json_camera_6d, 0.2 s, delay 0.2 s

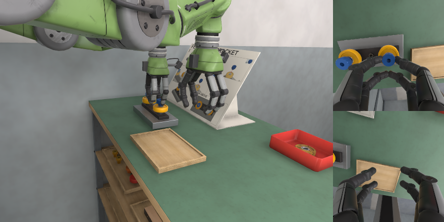R 92 -17 621, -5 94 33, 67 28 -69, 54, tips 18 -35 146, 18 35 146, -18 35 146, -18 -35 146. L -37 -38 803, -5 94 33, 34 33 -88, 22, tips 19 19 146, 18 -19 146, -18 -5 141, -18 6 142. Base. Camera 323, 5 -94 -33
{"right": {"position": [0.092, -0.017, 0.621], "rotation": [0.743, -0.192, 0.641, 0.668, 0.278, -0.691], "gripper": 0.054, "thumb": [0.018, -0.035, 0.146], "index": [0.018, 0.035, 0.146], "middle": [-0.018, 0.035, 0.146], "ring": [-0.018, -0.035, 0.146]}, "left": {"position": [-0.037, -0.038, 0.803], "rotation": [0.941, -0.069, 0.332, 0.335, 0.329, -0.883], "gripper": 0.022, "thumb": [0.019, 0.019, 0.146], "index": [0.018, -0.019, 0.146], "middle": [-0.018, -0.005, 0.141], "ring": [-0.018, 0.006, 0.142]}, "base": [0.000, 0.000, 0.000]}

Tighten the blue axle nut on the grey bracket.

{"right": {"position": [0.092, -0.017, 0.621], "rotation": [0.743, -0.192, 0.641, 0.668, 0.278, -0.690], "gripper": 0.055, "thumb": [0.019, -0.036, 0.146], "index": [0.018, 0.035, 0.146], "middle": [-0.018, 0.035, 0.146], "ring": [-0.018, -0.036, 0.146]}, "left": {"position": [-0.038, -0.039, 0.806], "rotation": [0.973, -0.028, 0.227, 0.224, 0.333, -0.916], "gripper": 0.007, "thumb": [0.018, 0.002, 0.139], "index": [0.018, 0.006, 0.135], "middle": [-0.018, 0.005, 0.136], "ring": [-0.018, -0.004, 0.137]}, "base": [0.000, 0.000, 0.000]}
